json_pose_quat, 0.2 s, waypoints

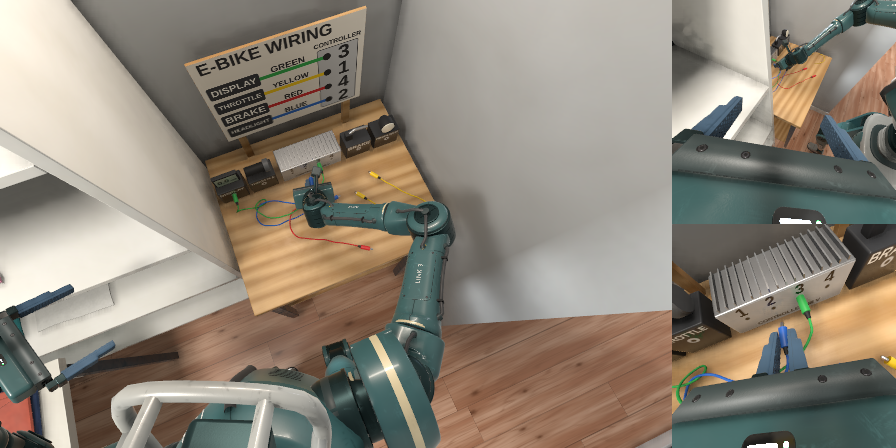R 599 -256 872, 72 -14 -68, -18 -98 1, 12. L 336 212 1252, 34 -75 -56, -94 -33 -13, 110. Base. Camera 159 -171 1836, 29 -10 -95, -37 -93 -1
{"right": {"position": [0.599, -0.256, 0.872], "rotation": [0.041, 0.913, -0.083, 0.396], "gripper": 0.012}, "left": {"position": [0.336, 0.212, 1.252], "rotation": [0.222, 0.704, -0.535, 0.411], "gripper": 0.110}, "base": [0.000, 0.000, 0.000]}

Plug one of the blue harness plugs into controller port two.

{"right": {"position": [0.609, -0.257, 0.871], "rotation": [0.008, 0.917, -0.013, 0.399], "gripper": 0.000}, "left": {"position": [0.336, 0.212, 1.251], "rotation": [0.222, 0.703, -0.536, 0.411]}, "base": [0.001, 0.000, 0.000]}
